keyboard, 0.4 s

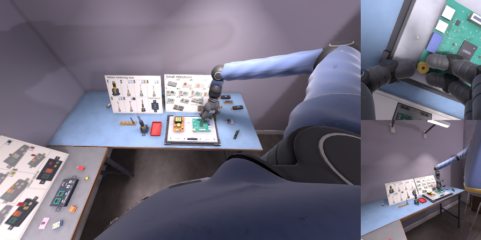R 216 749 547, 0 99 -15, -94 -5 -34, 14, tips 0 -19 159, 15 17 160, -15 18 161. Base. Head -22 54. Camera 1578, 0 81 58, 100 0 0

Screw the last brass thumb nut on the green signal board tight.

> a2 w2 q40 j6 x1
